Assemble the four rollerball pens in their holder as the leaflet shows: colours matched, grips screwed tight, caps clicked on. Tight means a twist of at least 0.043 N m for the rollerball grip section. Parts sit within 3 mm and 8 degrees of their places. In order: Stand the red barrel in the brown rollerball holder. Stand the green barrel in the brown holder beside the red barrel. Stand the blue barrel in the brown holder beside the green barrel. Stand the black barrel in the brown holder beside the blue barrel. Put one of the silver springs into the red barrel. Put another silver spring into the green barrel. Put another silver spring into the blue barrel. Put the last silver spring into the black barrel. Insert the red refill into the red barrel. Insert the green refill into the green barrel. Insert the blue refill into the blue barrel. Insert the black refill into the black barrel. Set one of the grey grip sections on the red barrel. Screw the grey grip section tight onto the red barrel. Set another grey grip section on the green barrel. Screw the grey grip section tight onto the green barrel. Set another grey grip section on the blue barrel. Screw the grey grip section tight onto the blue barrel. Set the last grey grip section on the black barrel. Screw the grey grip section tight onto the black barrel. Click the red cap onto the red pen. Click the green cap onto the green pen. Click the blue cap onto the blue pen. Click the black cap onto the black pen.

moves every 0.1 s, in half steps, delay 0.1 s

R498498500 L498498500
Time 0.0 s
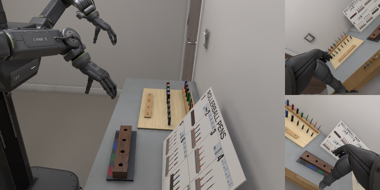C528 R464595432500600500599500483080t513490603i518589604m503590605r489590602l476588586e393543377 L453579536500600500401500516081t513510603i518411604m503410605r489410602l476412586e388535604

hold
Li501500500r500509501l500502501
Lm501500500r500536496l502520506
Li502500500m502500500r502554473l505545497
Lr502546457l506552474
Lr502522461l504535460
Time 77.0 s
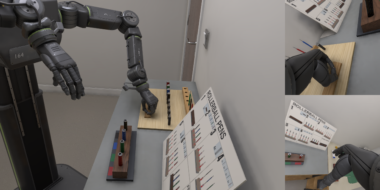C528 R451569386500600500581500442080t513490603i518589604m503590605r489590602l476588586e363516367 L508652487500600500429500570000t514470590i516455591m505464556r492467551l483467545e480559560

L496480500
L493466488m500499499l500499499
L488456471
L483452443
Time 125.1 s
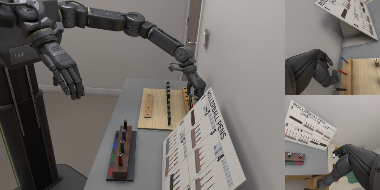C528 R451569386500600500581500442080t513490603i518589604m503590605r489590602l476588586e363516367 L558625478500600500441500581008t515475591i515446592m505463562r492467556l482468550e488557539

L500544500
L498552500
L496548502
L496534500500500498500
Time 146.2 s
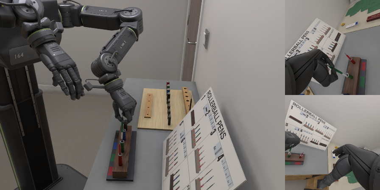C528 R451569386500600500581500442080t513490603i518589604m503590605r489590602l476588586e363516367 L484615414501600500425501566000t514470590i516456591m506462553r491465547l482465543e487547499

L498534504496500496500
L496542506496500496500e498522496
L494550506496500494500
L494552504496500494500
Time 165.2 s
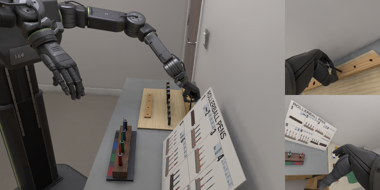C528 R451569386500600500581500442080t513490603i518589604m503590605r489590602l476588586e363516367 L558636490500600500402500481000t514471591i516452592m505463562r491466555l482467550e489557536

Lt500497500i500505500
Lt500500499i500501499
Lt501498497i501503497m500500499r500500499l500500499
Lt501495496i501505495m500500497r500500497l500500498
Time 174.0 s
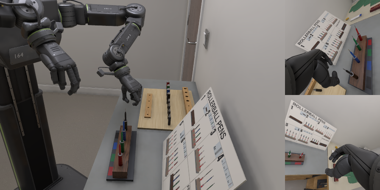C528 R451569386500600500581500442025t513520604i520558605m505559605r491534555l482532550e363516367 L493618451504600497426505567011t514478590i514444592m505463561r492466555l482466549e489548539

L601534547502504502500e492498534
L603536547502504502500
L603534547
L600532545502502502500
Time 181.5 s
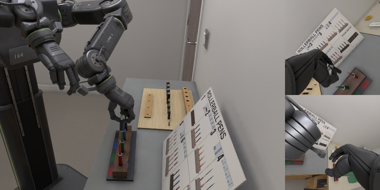C528 R451568386500600500581500442026t513520605i520558606m505559605r491534555l482532550e363516367 L483605399500600500402500521002t515472590i515453592m506462553r491465547l482465543e472534474

L498512498
hold
hold
hold
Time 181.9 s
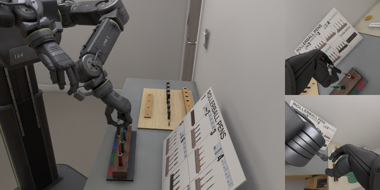C528 R451568386500600500581500442026t513520605i520558606m505559605r491534555l482532550e363515367 L483607398500600500402500520002t515472590i515453592m506462553r491465547l482465543e472535473

hold
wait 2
L500498506
hold
hold
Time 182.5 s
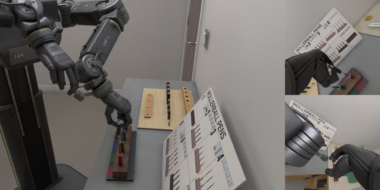C528 R451568386500600500581500442026t513520605i520558606m505559605r491534555l482532550e363516367 L483607398500600500402500520002t515472590i515453592m506462553r491465547l482465543e472535473

hold
R492500492502502496500
R483500477506504494500
R468500458509508487500
R459500442513512483500
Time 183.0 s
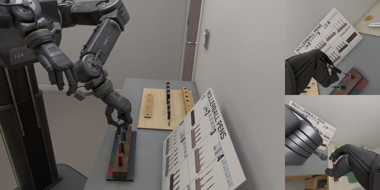C528 R449569383503600502580499440026t513520605i520558606m505559605r491534555l482532550e358518366 L483607398500600500402500520002t515472590i515453592m506462553r491465547l482465543e472534474

R455506438513514481500
R461516446513514481500
R478536469513512483500
R496558494513514481500
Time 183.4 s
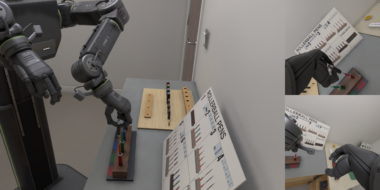C528 R442570373515598510575496434026t513520605i520558606m505559605r491534555l482532550e344527363 L482607398500600500402500520002t515472590i515453592m506462553r491465547l482465543e472534474

R511582519515516479500e497538490
R520598533519520473500e511542489
R522610541521520471500
R524616545522520469500
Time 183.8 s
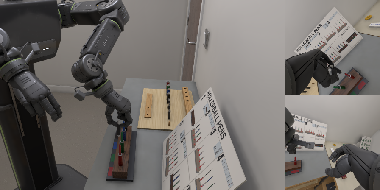C528 R445585376529594517567493426026t513520605i520558606m505559605r491534555l482532550e346534362 L483607398500600500402500520002t515472590i515453592m506462553r491465547l482465543e472535474

R524618547524520469500
R525618549524522467500
R526618547524522467500e548594501
R532616546522522467500e555602509
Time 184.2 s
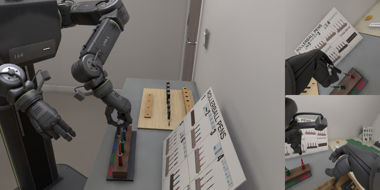C528 R450606383548584525556493417026t513520605i520558606m505559605r491534555l482532550e352549360 L483607398500600500402500520002t515472590i515453592m506462553r491465547l482465543e472535474

R546610546522522467500
R560602543522522467500e558626531
R568590539522520469500e550632543
R568578533521520471500e539628552
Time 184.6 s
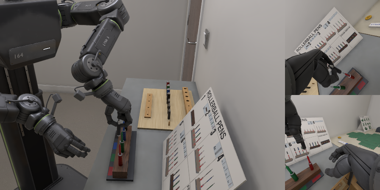C528 R459624391567569528543495410026t513520605i520558606m505559605r491534555l482532550e362569365 L483607398500600500402500520002t515472590i515453592m506462553r491465547l482465543e472534474

R559564527517518475500e531612554
R549550521513516479500e523592553
R537536514509510485500e516568543 Lt500496499i501506496r500499499
R524522509506508492500e510546532
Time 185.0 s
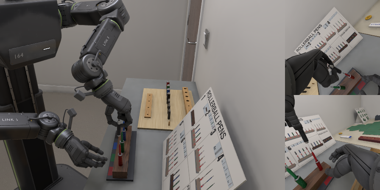C528 R470635395578556528534499406026t513520605i520558606m505559605r491534555l482532550e366586373 L483607398500600500402500520002t515472590i515453592m506462553r491465547l482465543e472534473

R514512505e503530520
Re501520514
R502500502500502498500
hold
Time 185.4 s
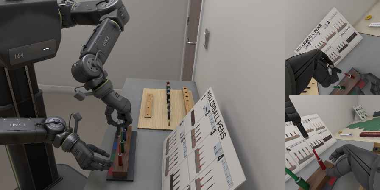C528 R473638395580554527532500405026t513520605i520558606m505559605r491534555l482532550e366590376 L483607398500600500402500520002t515473590i516453591m506462553r492464547l482465543e472534473

hold
hold
hold
hold
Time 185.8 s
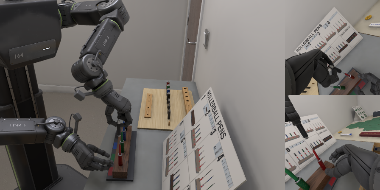C528 R473638395581553527531500405026t513520605i520558606m505559605r491534555l482532550e366591376 L483607398500600500402500520002t515473590i516453591m506462553r492464547l482465543e472534473

R500498504
hold
R502498504
hold
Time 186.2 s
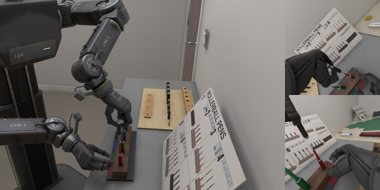C528 R473638395581553527531500405026t513520605i520558606m505559605r491534555l482532550e367591376 L483607398500600500402500520002t515473591i516453591m506462553r492464547l482465543e472534473

Lt500495498i501505498
hold
hold
R508498506
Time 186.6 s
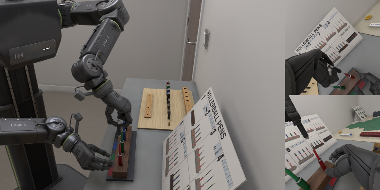C528 R473638395581553527531500405026t513520605i520558606m505559605r491534555l482532550e367591377 L483607398500600500402500520002t514473590i516453592m506462553r492464547l482465543e472534473

R520498509500498500500e515510511
R535500512e523520521
R541500514500498500500e525526527
R537500514e523524527
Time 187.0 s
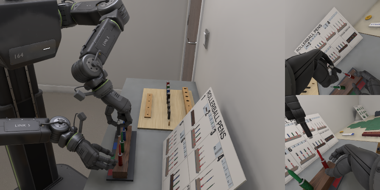C528 R478638397580553528533500405026t513520605i520558606m505559605r491534555l482532550e370593379 L483607398500600500402500520002t514473590i516453592m506462553r492464547l482465543e472535473

R527498511e517518521
Re509510514
R504498504
hold
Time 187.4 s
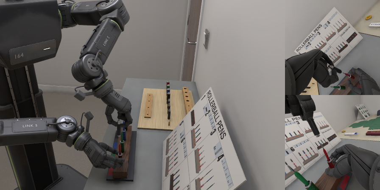C528 R482638398580553528533500406026t513520605i520558606m505559605r491534555l482532550e372596382 L483607398500600500402500520002t514473590i516453592m506462553r492464547l482465543e472534473

Rt500503500i500497500m500497500
Rt500505500i500494500m500495500
Rt500505500m500495500
Rt500505500i500494500m500495500
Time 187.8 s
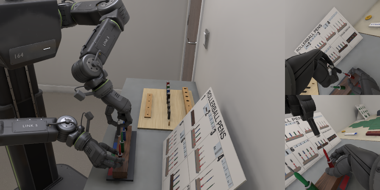C528 R482638398580553528533500405018t513524605i520554606m505555605r491534555l482532550e372596382 L483607398500600500402500520002t514473590i516453592m506462553r492464547l482465543e472534473

Rt500505500i500494500m500495500
Rt500505500i500494500m500495500
Rt500505500i500494500m500495500
Rt500504499i500497499m500498499
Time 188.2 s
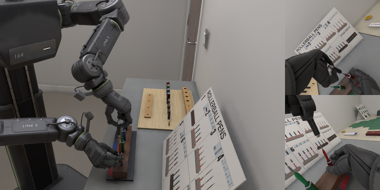C528 R482638398580553528533500405010t513527605i520549606m505551606r491534555l482532550e372596382 L483607398500600500402500520002t514473590i516453592m506462553r492464547l482465543e472534473

Rt501511496i499495497m500496497r500500499l500501499
Rt502518493i498493496m499493496r500500497l500500498
Rt502519492i498492496m499492496l501500498
R498498502i498491497l501500498
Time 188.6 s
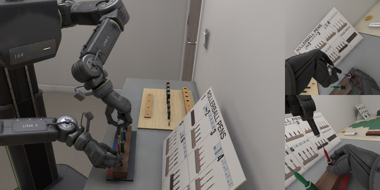C528 R482638398580553528533500405007t513529604i520548605m505550605r491534553l482533549e372596382 L483607398500600500402500520002t514473590i516453592m506462553r492464547l482465543e472534473

R496498502t501517494r500500498l501500498e494508506
R494498502r500500498e490512509
R494498502r500500498l500500498e490514509
hold
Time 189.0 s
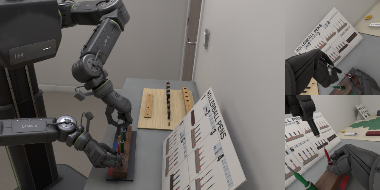C528 R482638398580553528533500405007t513530604i520548606m505550605r492534551l483533547e371597383 L483607398500600500402500520002t514473590i516453592m506462553r492464547l482465543e472534473

Rm500491496r500500498l500500498
Lt502495498
hold
Rr500501498l500501499
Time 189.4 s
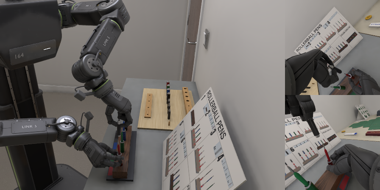C528 R482638398580553528533500405007t513530604i520548606m505550605r492533549l482533545e370598383 L483607398500600500402500520002t515473590i516453592m506462553r492464547l482465543e472534474

L498500502t501494498i501506497
L496506502t501490496i502509495r500500501
L494514500502500498500t501490495i502509494
Rr500501499l500501499 L494516500t501489495i502511494
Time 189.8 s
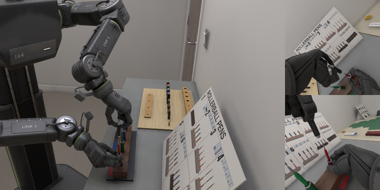C528 R482638398580553528533500405007t513530604i520548606m505550605r492534548l482534544e370598383 L483609398500600500402500520002t516472590i519453592m506462553r492464547l482465543e472535473

L494516500i499511493
L496516502500500498500r500500499
L496522502500500496500e498526492
L498532502500500494500e500540494
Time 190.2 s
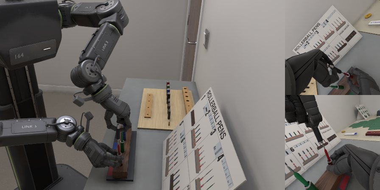C528 R482638398580553528533500405007t513530604i520548606m505550605r492535547l482535543e370598383 L482613398502600501402502520002t516472591i515453592m506462553r492464547l482465543e471538472

L498544502502500494500e500556494
L498554502502500494500e498566496
L498556504502500494500e496568494
L498546504500500494500e496554498
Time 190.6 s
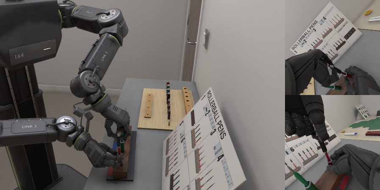C528 R482638398580553528533500405007t513530604i520548606m505550605r492535547l482535543e370598383 L482621398505600502402504520002t516472591i515453592m506462553r492464547l482465543e471548471

Rt500516494m500492497r499501500 L498532504e496540498
R494500502 L498520502500500496500e496532500
L498514502e496530498
hold
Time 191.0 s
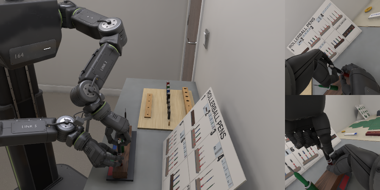C528 R481638398580553528533500405007t513530604i520549606m506551605r491536547l482535543e370598383 L482626398507600502402506520002t516472591i515453592m506462553r492464547l482465543e471554471

hold
hold
Li502509495
Lt500499499i500500499m500500501r500500501l500500501
Lt500503500i500495500m500500502r500501502l500500502
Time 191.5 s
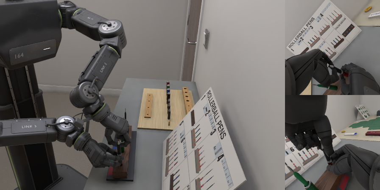C528 R481638398580553528533500405007t513530604i520549606m506551605r491536547l482535543e370598383 L482626398507600502402507520002t516472591i516453592m506462553r492464547l482465543e471555471

Lm500500503l500501502
Lt501502500r500501502
Lm500500502l501501501
Lr500500502l501500501
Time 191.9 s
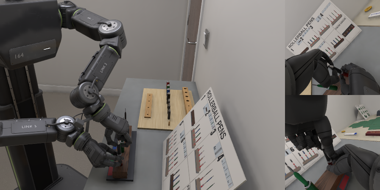C528 R481638398580553528533500405007t513530604i520549606m506551605r491536547l482535543e370598383 L482626398507600502402507520007t517475590i515449592m506462556r492465550l482466546e471555471

Lt501498499i500503499m500500501
Lt500493498i501509497m500500501l500500501
Lt500487496i502514495l500500501
Lt497487495i502513494m500500501
Lt498488495r500500501
